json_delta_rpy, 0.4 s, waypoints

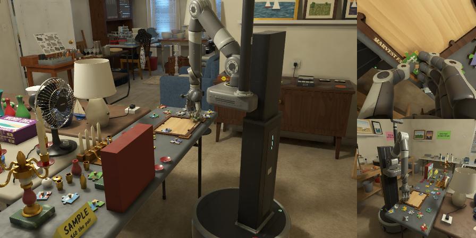R 407 -81 55, 0 0 -100, 88 -47 0, 8, tips 0 -15 176, 30 13 178, 0 16 178, -30 13 178. Base. Camera -742 1473 722, 60 -72 -34, -77 -63 -2

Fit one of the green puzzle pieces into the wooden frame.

{"arm": {"position": {"x": 0.3, "y": -0.1, "z": -5.0}, "rotation": {"roll": -0.1, "pitch": 0.0, "yaw": 0.1}, "grip": 0.00, "thumb": {"thumb_x": 0.0, "thumb_y": 2.2, "thumb_z": -0.7}, "index": {"index_x": 0.0, "index_y": 0.5, "index_z": 0.1}, "middle": {"middle_x": 0.0, "middle_y": -4.5, "middle_z": -1.7}, "ring": {"ring_x": 0.0, "ring_y": 0.7, "ring_z": 0.1}}}
